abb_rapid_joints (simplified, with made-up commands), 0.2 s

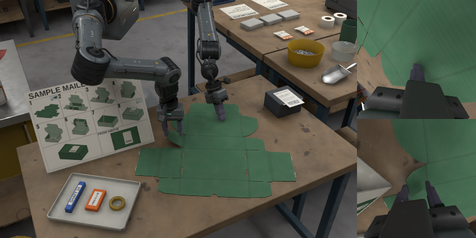R joints 91 71 -117 123 -64 -17 39, 358 -343 56, 9 2 -100, 98 16 9, 46. L joints 80 -8 -113 68 -46 -16 35, 521 -158 16, 33 -26 -91, -70 58 -42, 0. Torso joints 418. Base. Camera 675 -1442 1002, -20 76 -61, 97 24 -2
T_ROB_R: MoveAbsJ [91.3,71.1,-116.8,123.4,-63.9,-16.5,39.4], v10, fine, tool0;
T_ROB_R: g_MoveTo 46.4;
T_ROB_L: MoveAbsJ [80.4,-7.9,-113.2,68.2,-46.4,-16.2,35.3], v10, fine, tool0;
T_ROB_L: g_MoveTo 0.0;
Set_torso [418.2];
Set_base [0.0,0.0,0.0];

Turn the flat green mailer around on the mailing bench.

T_ROB_R: MoveAbsJ [91.7,71.0,-116.1,123.8,-64.6,-16.5,40.0], v50, fine, tool0;
T_ROB_R: g_MoveTo 49.2;
T_ROB_L: MoveAbsJ [80.0,-8.0,-113.5,67.8,-46.1,-15.8,34.9], v20, fine, tool0;
